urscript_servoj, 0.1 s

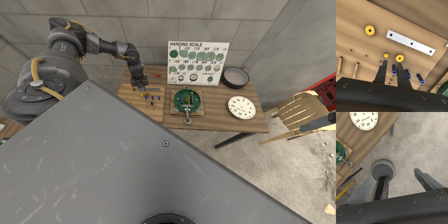R joints -32 145 36 127 -52 28 170, 421 -300 408, 0 0 -100, 0 -100 0, 110. L joints 75 64 -109 98 -59 -11 -17, 420 477 67, 0 0 -100, 66 -75 0, 24. Torso joints 898. Base. Head 34 63. Camera 102 36 725, 37 26 -89, 56 -83 0
servoj([-0.5586, 2.5391, 0.6328, 2.2239, -0.9156, 0.4876, 2.9674]) # right
rq_move(0) # right
servoj([1.3138, 1.1108, -1.9014, 1.7040, -1.0278, -0.1859, -0.2911]) # left
rq_move(200) # left
set_torso([0.898])
set_base([0.000, 0.000, 0.0000])
set_head([0.5991, 1.1007])

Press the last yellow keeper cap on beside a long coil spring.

servoj([-0.5609, 2.5387, 0.6307, 2.2193, -0.9161, 0.4875, 2.9623]) # right
servoj([1.2518, 1.1217, -1.9129, 1.6495, -0.9534, -0.1856, -0.3584]) # left
set_base([0.000, 0.000, -0.0001])
set_head([0.5979, 1.1001])
